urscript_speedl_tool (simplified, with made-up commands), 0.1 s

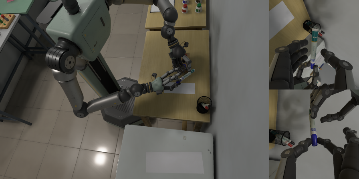R 62 931 499, 99 6 15, 2 -97 23, 10, tips 0 -14 144, 23 77 145, 0 13 146, -23 86 142. L 112 926 571, 35 69 -64, 57 -70 -44, 32, tips 0 26 145, 23 -24 147, 0 -24 147, -23 -24 147. Base. Camera 1180, -17 88 45, 98 19 0

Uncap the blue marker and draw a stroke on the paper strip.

right: speedl(in_tool([0.000, 0.000, 0.000, 0.00, 0.00, 0.00]), a=5)
right: rq_move(255)
right: set_thumb([0.000, 0.000, 0.000])
right: set_index([0.000, 0.000, 0.000])
right: set_middle([0.000, 0.000, 0.000])
right: set_ring([0.000, 0.000, 0.000])
left: speedl(in_tool([0.003, -0.010, 0.066, 0.00, 0.00, 0.00]), a=5)
left: rq_move(208)
left: set_thumb([0.000, -0.014, 0.000])
left: set_index([0.000, 0.015, 0.000])
left: set_middle([0.000, 0.015, 0.000])
left: set_ring([0.000, 0.015, 0.000])
set_base([0.000, 0.000, 0.00])
